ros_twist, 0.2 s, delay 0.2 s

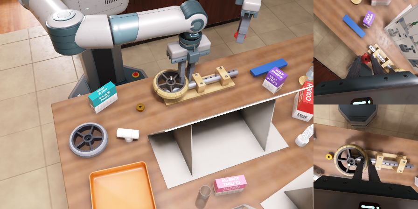R 602 122 76, 0 0 -100, 12 99 0, 17. L 594 340 183, 0 0 -100, 75 -67 0, 35. Camera 1137 -265 806, -53 27 -80, 46 89 0

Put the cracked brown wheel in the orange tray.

right_twist: {linear: {x: 0.000, y: 0.001, z: 0.104}, angular: {x: 0.00, y: 0.00, z: 0.00}}
right_gripper: {position: 0.000}
left_twist: {linear: {x: 0.000, y: 0.000, z: 0.000}, angular: {x: 0.00, y: 0.00, z: 0.00}}
left_gripper: {position: 0.025}
